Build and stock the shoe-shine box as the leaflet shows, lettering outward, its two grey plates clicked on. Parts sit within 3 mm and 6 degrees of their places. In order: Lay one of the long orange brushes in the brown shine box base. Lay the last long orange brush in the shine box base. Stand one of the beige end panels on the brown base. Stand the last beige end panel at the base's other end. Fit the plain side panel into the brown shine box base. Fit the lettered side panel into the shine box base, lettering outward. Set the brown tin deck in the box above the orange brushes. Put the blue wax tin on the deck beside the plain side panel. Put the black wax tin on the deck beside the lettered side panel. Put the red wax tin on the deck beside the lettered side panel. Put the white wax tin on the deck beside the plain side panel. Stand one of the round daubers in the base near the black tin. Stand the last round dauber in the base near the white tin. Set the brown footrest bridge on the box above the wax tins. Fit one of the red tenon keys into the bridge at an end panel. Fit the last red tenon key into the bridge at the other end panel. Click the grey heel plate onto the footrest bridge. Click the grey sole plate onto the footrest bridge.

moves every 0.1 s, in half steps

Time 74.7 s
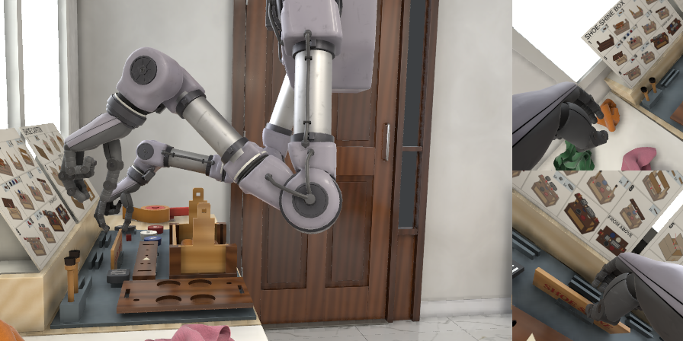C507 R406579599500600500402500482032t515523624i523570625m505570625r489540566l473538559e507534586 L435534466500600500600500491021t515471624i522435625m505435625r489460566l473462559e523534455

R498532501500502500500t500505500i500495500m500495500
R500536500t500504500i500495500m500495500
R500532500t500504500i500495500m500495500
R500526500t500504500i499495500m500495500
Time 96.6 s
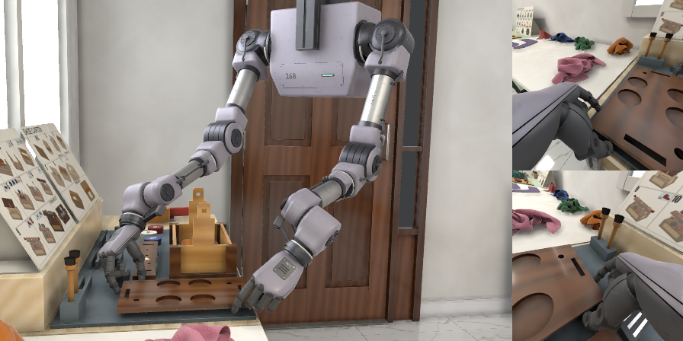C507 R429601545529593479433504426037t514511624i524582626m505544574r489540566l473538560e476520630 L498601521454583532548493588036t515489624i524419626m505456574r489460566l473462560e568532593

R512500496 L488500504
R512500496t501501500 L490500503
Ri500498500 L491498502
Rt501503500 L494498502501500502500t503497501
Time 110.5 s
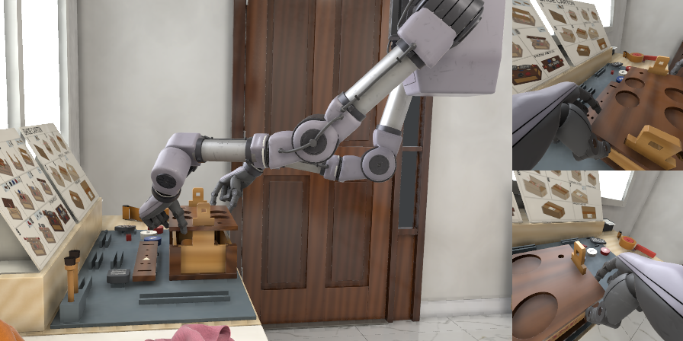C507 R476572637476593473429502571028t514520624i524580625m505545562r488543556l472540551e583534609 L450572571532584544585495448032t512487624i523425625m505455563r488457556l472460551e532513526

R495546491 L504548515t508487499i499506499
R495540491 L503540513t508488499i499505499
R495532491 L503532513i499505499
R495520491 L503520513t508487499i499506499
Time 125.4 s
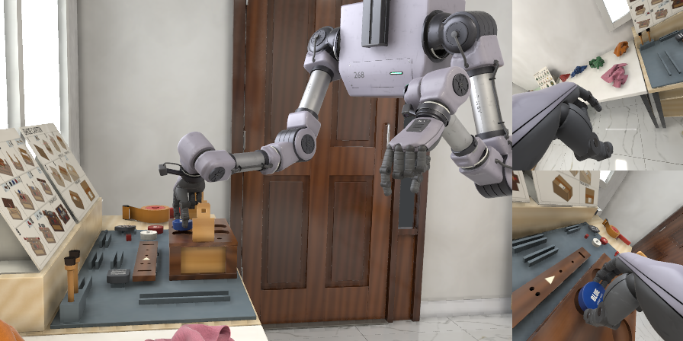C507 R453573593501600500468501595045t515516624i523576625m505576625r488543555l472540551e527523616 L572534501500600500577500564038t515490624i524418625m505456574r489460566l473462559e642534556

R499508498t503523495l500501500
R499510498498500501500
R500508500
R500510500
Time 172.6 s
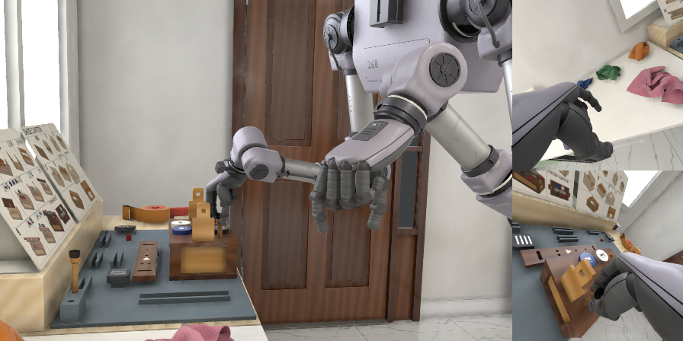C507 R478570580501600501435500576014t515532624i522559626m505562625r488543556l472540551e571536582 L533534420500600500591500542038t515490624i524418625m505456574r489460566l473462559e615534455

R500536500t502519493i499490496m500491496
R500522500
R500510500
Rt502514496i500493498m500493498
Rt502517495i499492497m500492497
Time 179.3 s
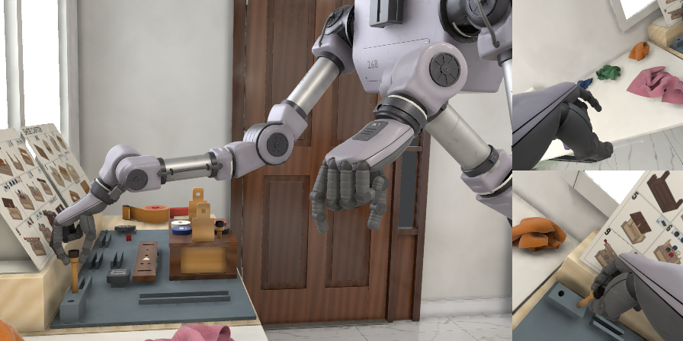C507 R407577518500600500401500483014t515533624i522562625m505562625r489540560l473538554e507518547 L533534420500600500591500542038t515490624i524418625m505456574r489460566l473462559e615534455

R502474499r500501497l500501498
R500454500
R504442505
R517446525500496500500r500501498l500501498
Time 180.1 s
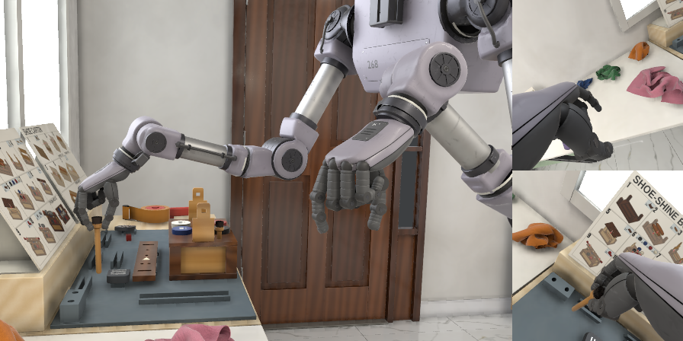C507 R417562531499600500403499476014t515533624i522561625m505562625r488542556l472540551e516527558 L533534421500600500591500542038t515490624i524418625m505456574r489460566l473462559e615534455

R521496529500494500500
R508498514
hold
hold
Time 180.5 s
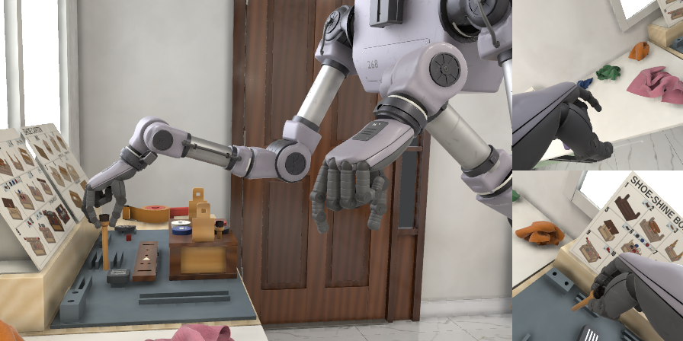C507 R419561534499600500404499474014t515533624i522561625m505562625r488542556l472540551e519529562 L533534420500600500591500542038t515490624i524418625m505456574r489460566l473462559e615534455

hold
B500499499
B499493490
B497482473
B495470456
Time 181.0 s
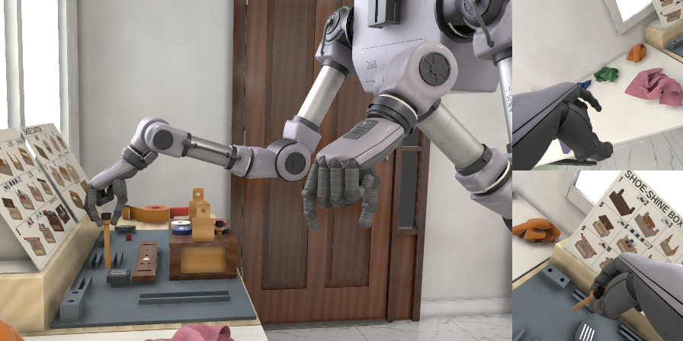C507 R418561542499600500403499477014t515533624i522561625m505562625r488542556l472540551e519528567 L528534425500600500592501539038t515490624i524418625m505456574r489460566l473462559e611534457

B493461444
B493458439
B494462444
R502502496 B495469454
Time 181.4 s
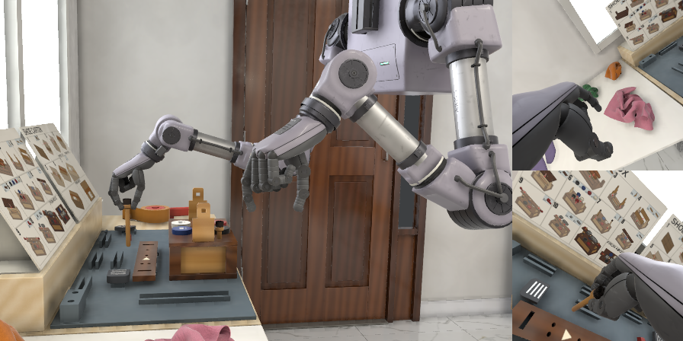C507 R419561590499600500400499494014t515533624i522561625m505562625r488542556l472540551e523528596 L507534455500600500598500522038t515490624i524418625m505456574r489460566l473462559e594534471

B497480471
B498492488
hold
hold
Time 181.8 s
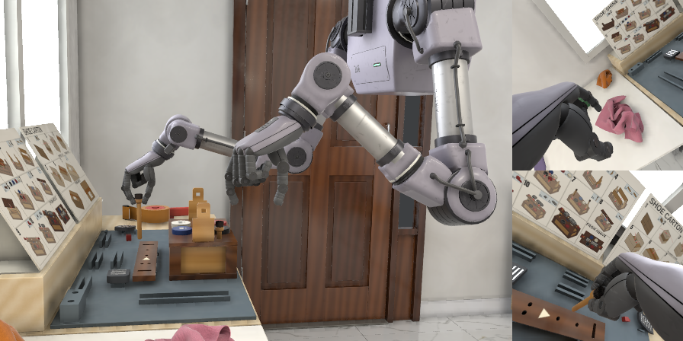C507 R421561603499600500400499500014t515533624i522561625m505562625r488542556l472540551e525528604 L502534464500600500599500517038t515490624i524418625m505456574r489460566l473462559e590534476

hold
hold
hold
hold
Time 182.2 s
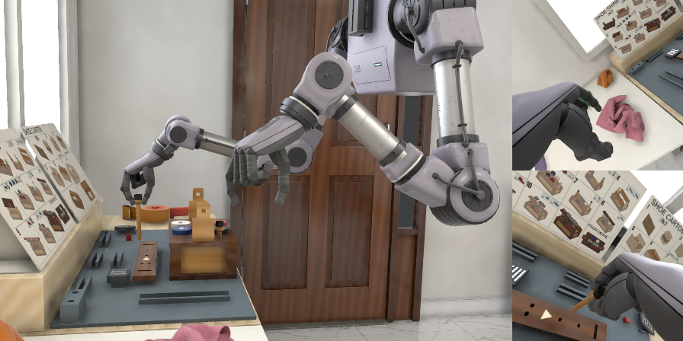C507 R421561603499600500400499500014t515533624i522561625m505562625r488542556l472540551e525528604 L502534464500600500599500517038t515490624i524418625m505456574r489460566l473462559e590534475

hold
R500498500
R501488502
R504474502
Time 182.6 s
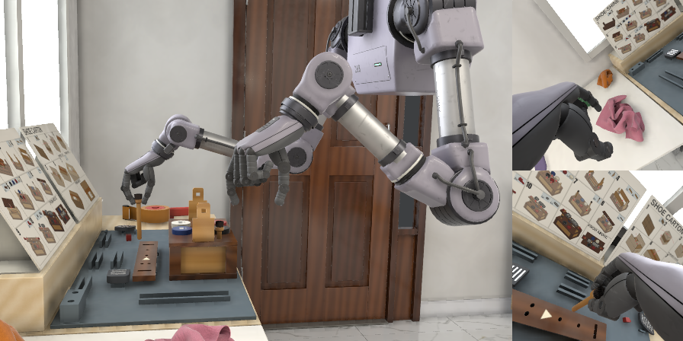C507 R421560603499600500400499500014t515533624i522561625m505562625r488542556l472540551e525528604 L502534464500600500599500517038t515490624i524418625m505456574r489460566l473462559e590534475

R513454513500498500500
R527440524500494500500
R548440544500490500500
R565452559500488500500
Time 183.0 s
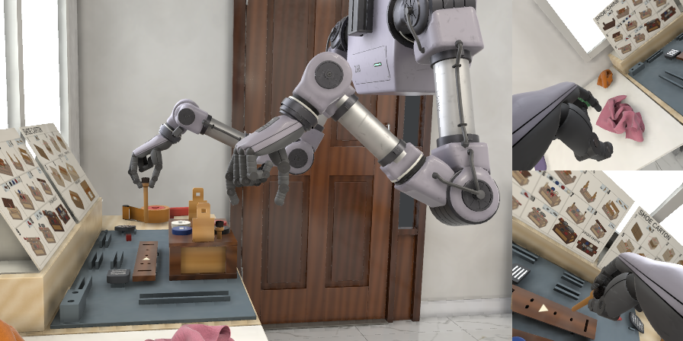C507 R427549608498600500400498496014t515533624i522561625m505562625r488542556l472540551e528530610 L502534463499600500599501517038t515490624i524418625m505456574r489460566l473462559e590534475

R576472570500486500500
R579496570500486500500
R574512564500488500500
R564520554499488498500
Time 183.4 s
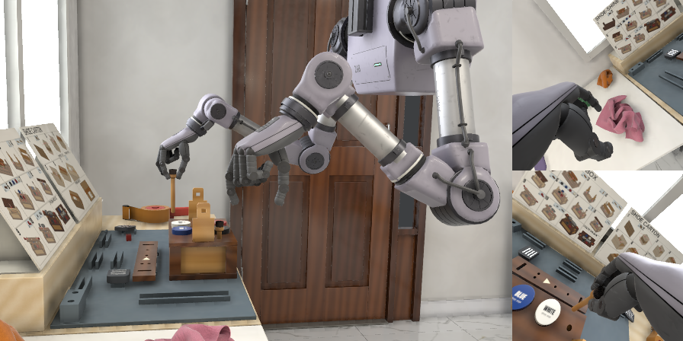C507 R444546623497600501401497486014t515533624i522561625m505562625r488542556l472540551e543530636 L502534464500600500599500517038t515490624i524418625m505456574r489460566l473462559e590534475

R536522533499492498500
R517520515
R505514503
hold
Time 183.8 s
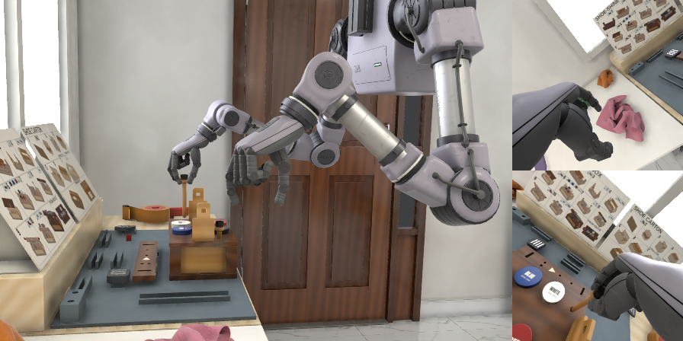C507 R449550627498600500402498482014t515533624i522561625m505562625r488542556l472540551e550527646 L502534463500600500599500517038t515490624i524418625m505456574r489460566l473462559e590534475

hold
hold
hold
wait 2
R499504498
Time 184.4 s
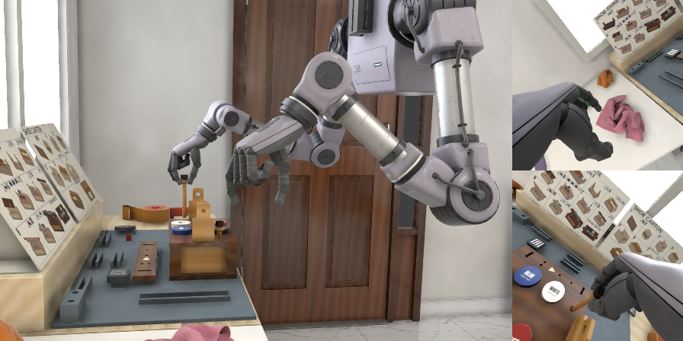C507 R449550627498600500402498482014t515533624i522561625m505562625r488542556l472540551e550527646 L502534464500600500599500517038t515490624i524418625m505456574r489460566l473462559e590534475

R498510497
R497512500
R497510500
R500508500
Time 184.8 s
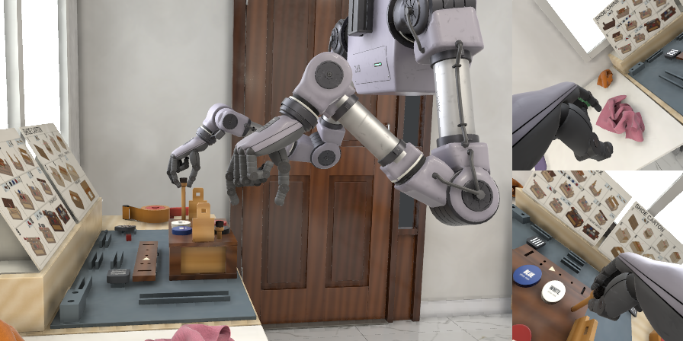C507 R448553627498600500402498482014t515533624i522561625m505562625r488542556l472540551e550528645 L502534464500600500599500517038t515490624i524418625m505456574r489460566l473462559e590534475

R502508499
R500508500t503520493i499489496r500501500l500501500
R500506500
R500506500
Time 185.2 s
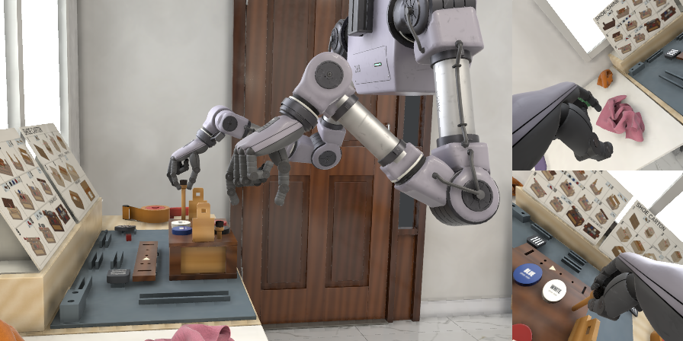C507 R448554627498600500402498482014t515533624i522561625m505561625r488543556l472540551e551528644 L502534464500600500599500517038t515490624i524418625m505456574r489460566l473462559e590534475

R500506500
R500504500
hold
hold
R500512500
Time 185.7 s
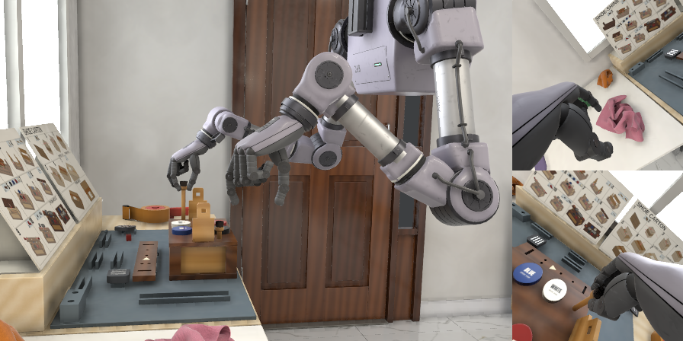C507 R448555627498600500402498482014t515533624i522561625m505561625r488543556l472540551e551528644 L502534464500600500599500517038t515490624i524418625m505456574r489460566l473462559e590534475

R500528500
R503552500
R503566500
R502564499
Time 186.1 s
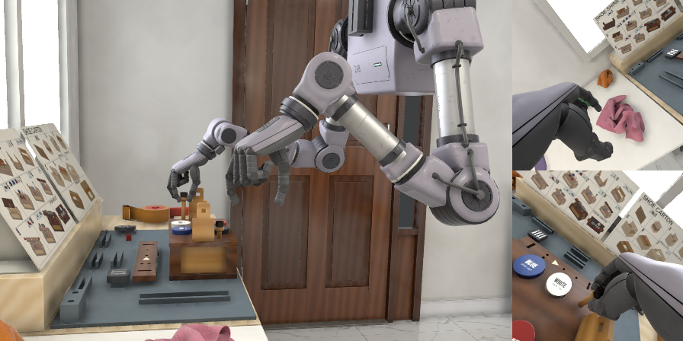C507 R449565627498600500402498482014t515532624i522561625m505561625r488543556l472540551e553530640 L502534464500600500599500517038t515490624i524418625m505456574r489460566l473462559e590534475

R500554500
R500536500
R502522499
R502510499
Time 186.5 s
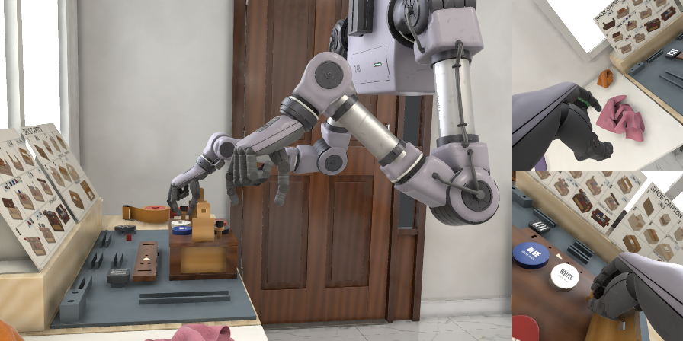C507 R449573627498600500402498482014t515533624i522561625m505561625r488543556l472540551e554532637 L502534464500600500599501517038t515490624i524418625m505456574r489460566l473462559e590534475

hold
R501502502500500500500
hold
Rt502515495i499492497m500492496
Rt501505499i500497499m500497499
Rt500499500i500501500m500501500
hold
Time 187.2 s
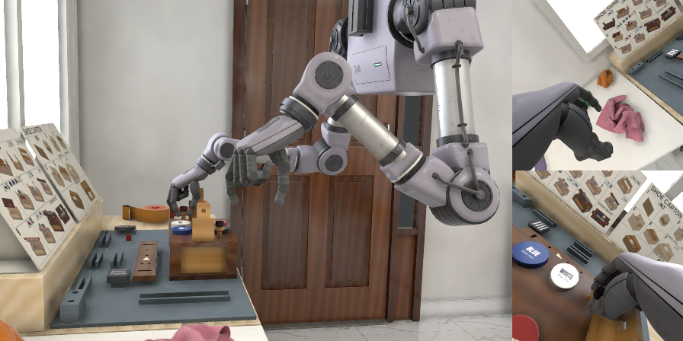C507 R448574627497600500402497482017t515531624i522563625m505562625r488543556l472540551e554532637 L502534464500600500599500517038t515490624i524418625m505456574r489460566l473462559e590534475

Ri500501500m500501500
R502500499t500499500i500501500m500501500
Rt500497500i500503500m500503500
Rt500494500i501506500m500506500r500499503l500499502
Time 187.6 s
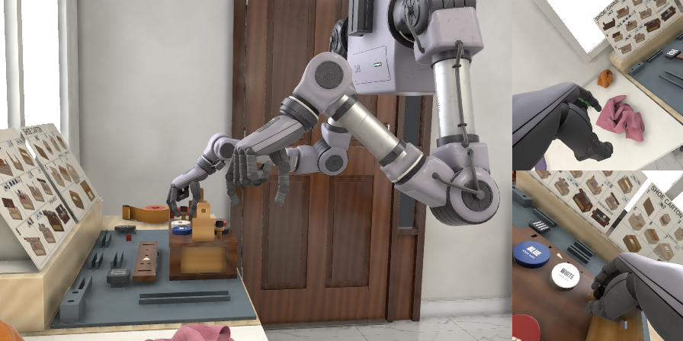C507 R449574627498600500402498482020t515530624i522564625m505564626r488543556l472540551e554532636 L502534464500600500599500517038t515490624i524418625m505456574r489460566l473462559e590534475

Rt500496500i500504500m500505500r500499505l500499504
Rt501500500i500499500m500500499r500499505l500499504
R500492500t500498500i500501500m500501500r500499505l500499505
R500482500t500495500i500505500m500504500r500499505
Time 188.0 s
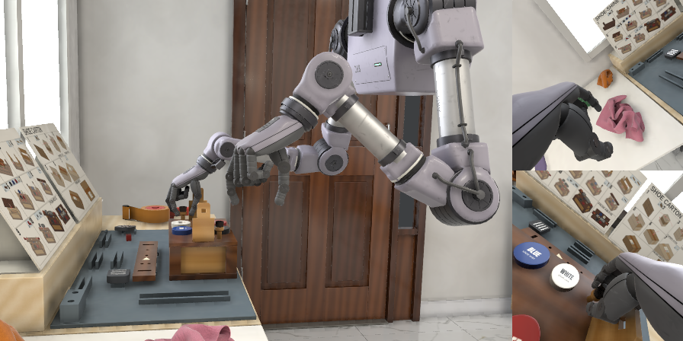C507 R449573627498600500402498482028t515525624i522568625m505568625r489541563l473539557e554532637 L502534464500600500599500517038t515490624i524418625m505456574r489460566l473462559e590534475

R495472497t500491500i501509500m500509500r500499504l500499503
R491464489t500489500i501511500m500510500l500499502
R477470467501500494500t500489500i501511500m500511500
R461484444503500490500t500489500i501511500m500511500
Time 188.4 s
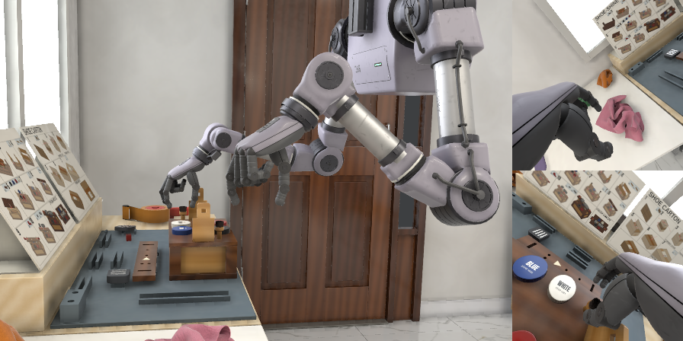C507 R445567622500600501402500482053t515513625i524581625m505581625r489540566l473538559e550532634 L502534464500600500599500517038t515490624i524418625m505456574r489460566l473462559e590534475

R443494425501500489500t500489500i501511500m500511500
R438500416502500486500t500489500i501511500m500511500
R441502419503500488500t500490500i501509500m500509500
R446508423504500489500t500494500
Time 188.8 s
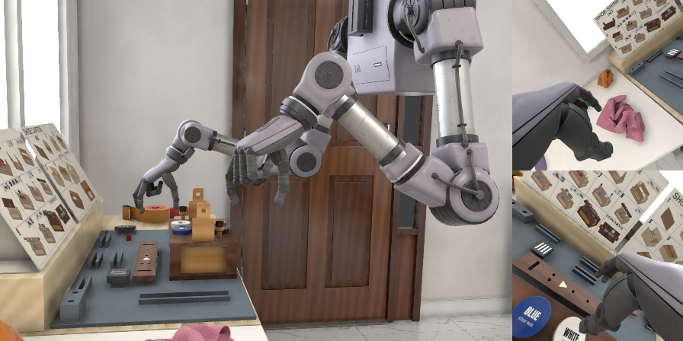C507 R433567605510600502402510483080t515499625i525595626m505594625r489540566l473538559e533532612 L502534463499600500599501517038t515490624i524418625m505456574r489460566l473462559e590534476

R458534441503500490500i500502500
R470562460501502494500
R487578480
R498580494500500500500
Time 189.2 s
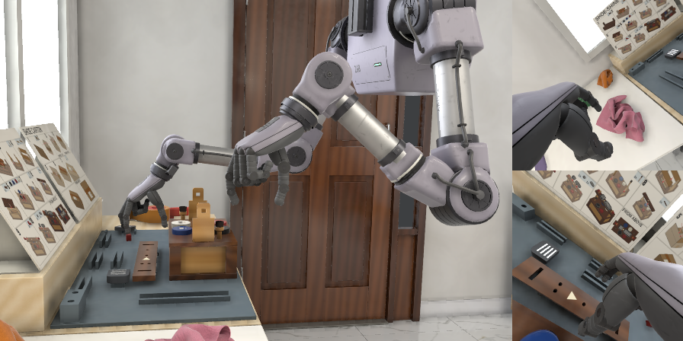C507 R427580597514599502402514483082t515498625i525596626m505595625r489540566l473538559e525528602 L502534464500600500599501517038t515490624i524418625m505456574r489460566l473462559e590534476

R501564502
R501544504
R500522503
hold
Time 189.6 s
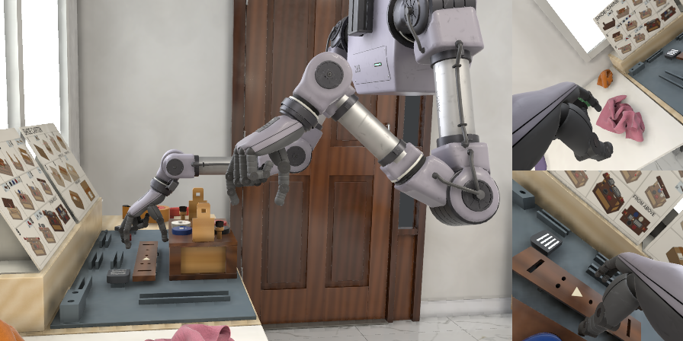C507 R427588597514599502402514483082t515498625i525596626m505595625r489540566l473538559e524528602 L502534464500600500599500517038t515490624i524418625m505456574r489460566l473462559e590534475

hold
R500500500
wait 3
R500506500t500501500i500498500m500498500
R500514500t500504500i500496500m500495500
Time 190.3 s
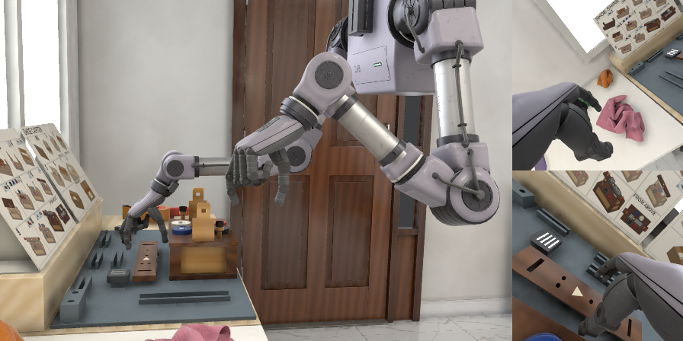C507 R428589598514599502402514483081t515499625i525594626m505594625r489540566l473538559e524528602 L502534464500600500599500517038t515490624i524418625m505456574r489460566l473462559e590534475

R499524498i500496500
R499532498t500504500i500496500m500495500
R499534498t500504500i500496500m500495500
R500532500i500496500m500495500
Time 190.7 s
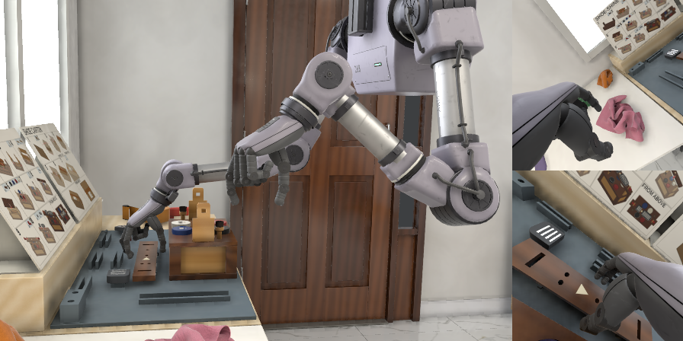C507 R427596597514599502402514483069t515504625i524589626m505588625r489540566l473538559e523527601 L502534464500600500599500517038t515490624i524418625m505456574r489460566l473462559e590534475

R498526501t500504500i500496500m500495500
R500520500t500504500i500496500m500495500
R500512500i500496500m500495500
R500508500t500504500i500496500m500495500
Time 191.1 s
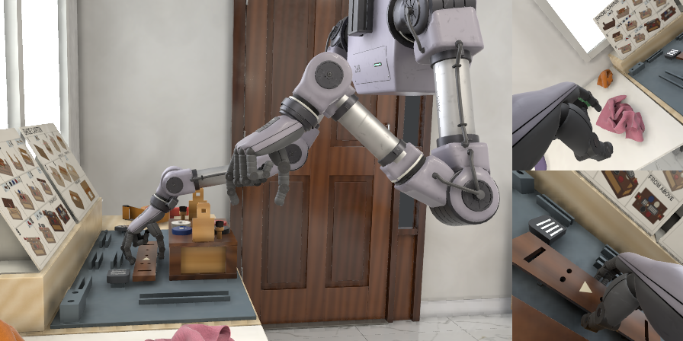C507 R427600597514599502402514483060t515508625i524584626m505582625r489540566l473538559e522526601 L502534464500600500599500517038t515490624i524418625m505456574r489460566l473462559e590534475

Rt500504500i500495500m500495500
Rt500504500i500495500m500495500
R500500500t500504500i500495500m500495500
Rt500499500i500495500m500500499
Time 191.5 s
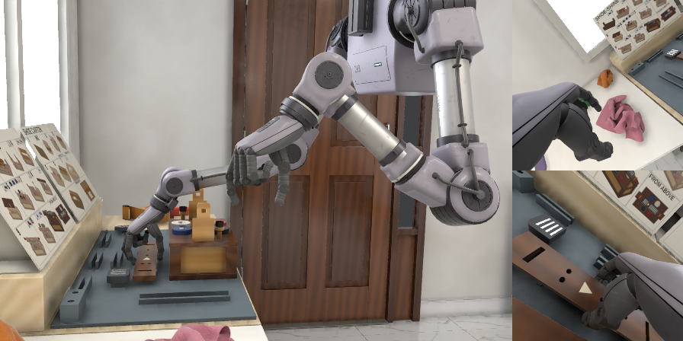C507 R427600597514599502402514483053t515511625i523579626m505578626r489540566l473538559e521526601 L502534464500600500599500517038t515490624i524418625m505456574r489460566l473462559e590534475

Ri500495500m500501500
Rt500506499i500497499m500496499
Rt501522497i499492499m500489498r500500498l500500498
Rt502535493i499486497m500484495r500500497
R500498500t503537491i499483496m500483494l500500497
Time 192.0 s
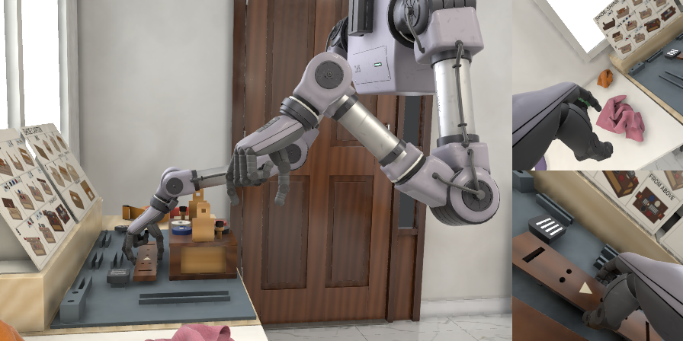C507 R427600597514599502402514483049t515512624i523577625m505577625r489540564l473538558e521526601 L502534464500600500599500517038t515490624i524418625m505456574r489460566l473462559e590534475

R500490500t503537491i498481496m500481494r500500497
R500474500r500500497l500500498
R498450501l500500498
R498428501t504537490r500501497l500500498
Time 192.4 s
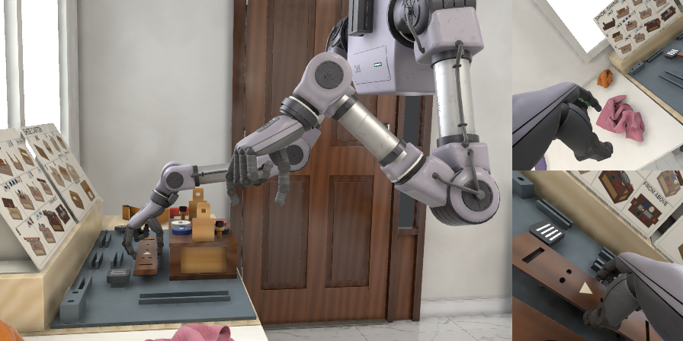C507 R427594597514599502402514483048t514513624i523576625m505576625r489540560l473538555e523527601 L502534464500600500599500517038t515490624i524418625m505456574r489460566l473462559e590534475

R498408501
R499398498r500501497l500501498
R500394500
R503392500
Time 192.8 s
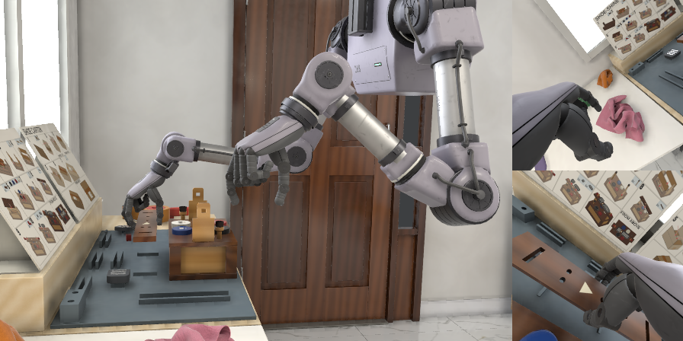C507 R427576597513599502402514483048t514513624i523576625m505577625r488542557l473538553e524528602 L502534464500600500599500517038t515490624i524418625m505456574r489460566l473462559e590534475

R517396505m500480494r500501499l500501498
R535402505
R560422511
R580444513
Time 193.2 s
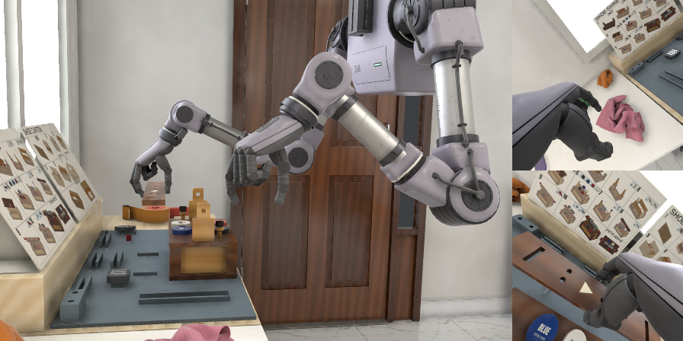C507 R435552599513599502402513483048t514513624i523576625m505577625r488543556l472539551e527529603 L502534464500600500599500517038t515490624i524418625m505456574r489460566l473462559e590534475

R595470516500498497500
R601490517
R595502516
R581506515
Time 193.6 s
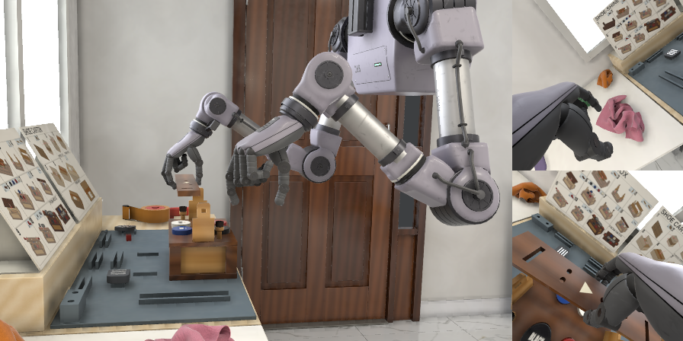C507 R455549602513599503402514483048t514513624i523576625m505577625r488543556l472539551e543535606 L502534464500600500599500517038t515490624i524418625m505456574r489460566l473462559e590534475

R552512510500498497500
R525514503t505537491l500501500
R507508499
hold
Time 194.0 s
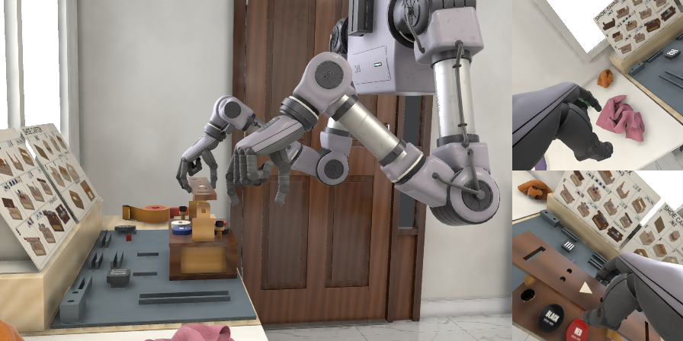C507 R463551603514599503403515482048t515513624i523576625m505576625r488543556l472540551e550536608 L502534464500600500599500517038t515490624i524418625m505456574r489460566l473462559e590534475

hold
R500500500
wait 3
R498504501
R498508501500498503500
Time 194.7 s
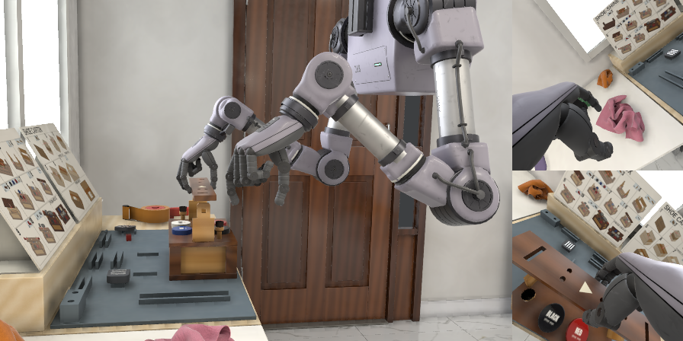C507 R463552603515599503403515482048t516513625i523576625m505576625r488543556l472540551e550536608 L502534464500600500599500517038t515490624i524418625m505456574r489460566l473462559e590534475

R498508501
R500508500
R500508500
R500506500
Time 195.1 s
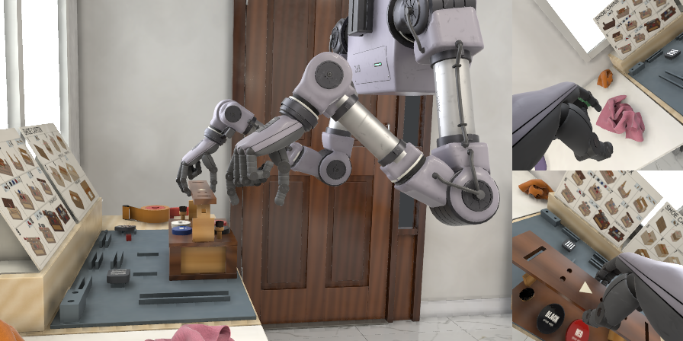C507 R463554603513599503403514481048t516513625i523576625m505576625r488543556l472540551e552537608 L502534464500600500599500517038t515490624i524418625m505456574r489460566l473462559e590534475

R500506500
R500506500
R500506500
R500506500
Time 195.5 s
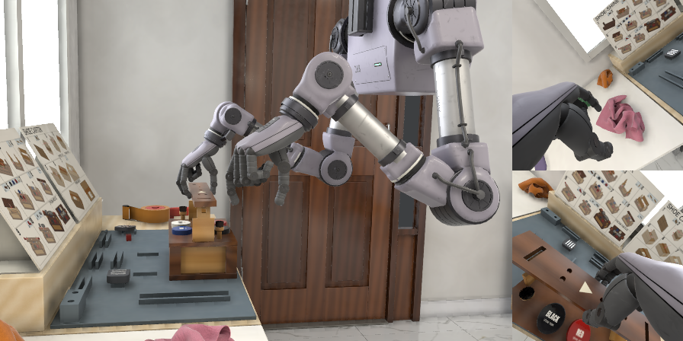C507 R463555603513599503403514481048t516513625i523576625m505576625r488543556l472540551e553537608 L502534464500600500599500517038t515490624i524418625m505456574r489460566l473462559e590534475

hold
hold
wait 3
R500508500
R500520500t503537490
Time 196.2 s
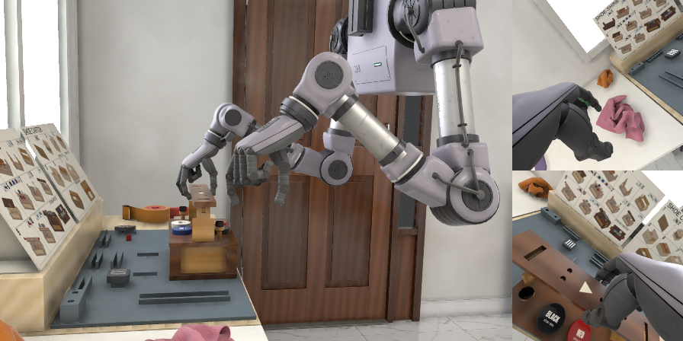C507 R463556603513599503403514481048t516513625i523576625m505576625r488543556l472540551e553537608 L502534464500600500599500517038t515490624i524418625m505456574r489460566l473462559e590534475

R500530500
R500534500
R500528500
R500518500
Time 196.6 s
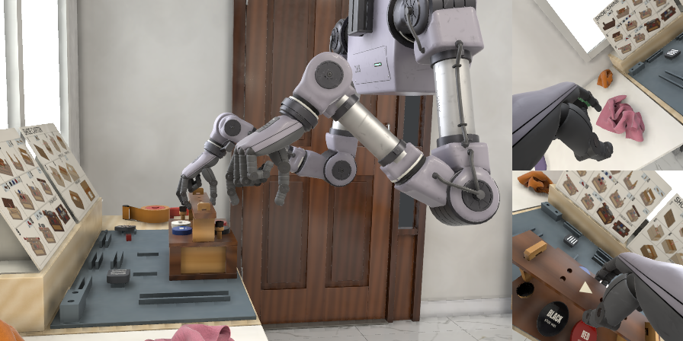C507 R463563603514599503403514481048t515513624i523576625m505576625r488543556l472540551e556537609 L502534464500600500599500517038t515490624i524418625m505456574r489460566l473462559e590534475

hold
R500502500501500502500
hold
R500500500
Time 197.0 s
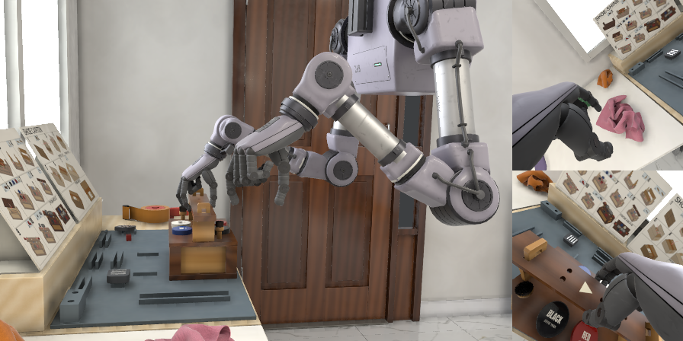C507 R463564603513599504403513481048t515513624i523576625m505576625r488543556l472540551e556537608 L502534464500600500599500517038t515490624i524418625m505456574r489460566l473462559e590534475

Rt501528494i499486497m500485495
Rt500510499i500495499m500495499
Rt500499500i500501500m500501500
hold
Ri500501500m500501500
Rt501500500i500501500
Rt500498500i500503500m500503500
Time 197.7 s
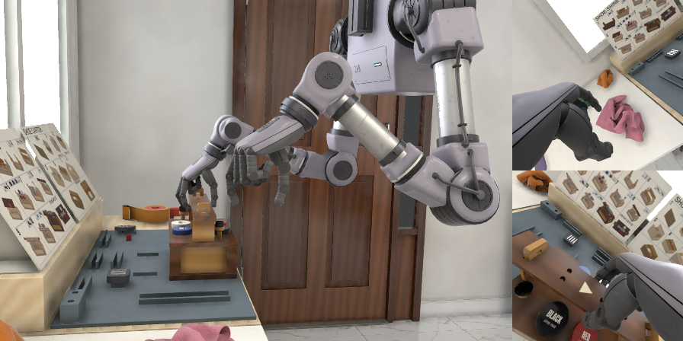C507 R463564603513599504403513481053t516510624i523579625m505578625r488543556l472540551e556537608 L502534464500600500599500517038t515490624i524418625m505456574r489460566l473462559e590534475

Rt500495500i501506500m500507500r500499503l500499502
Ri501507500m500508500r500499505l500499504
R500498500t500499500i500504500m500504500r500499505l500499504
R500492500r500499505l500499505
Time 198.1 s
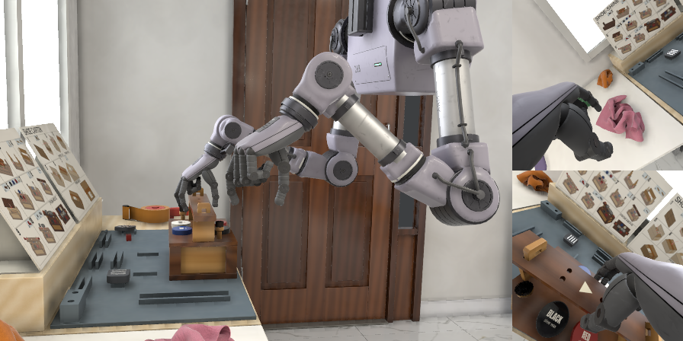C507 R463564603513599504403513481064t515506624i524585625m505586625r488541561l473539554e556537608 L502534464500600500599500517038t515490624i524418625m505456574r489460566l473462559e590534475

R500482500t500502500r500499505l500499504
R497472515498500501500l500499504
R491464537
R487460567500500503500
